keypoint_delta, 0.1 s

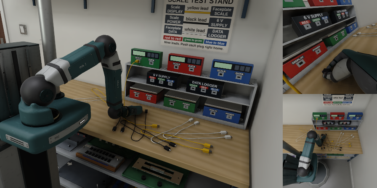R -3 574 1177, -2 41 91, 100 0 2, 4, tips 16 33 125, 16 60 126, 7 43 67. Base. Camera 584, 2 37 93, 100 -5 0

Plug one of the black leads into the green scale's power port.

R501499500504501500495501500t500504499i501495499m500500499 B500500500
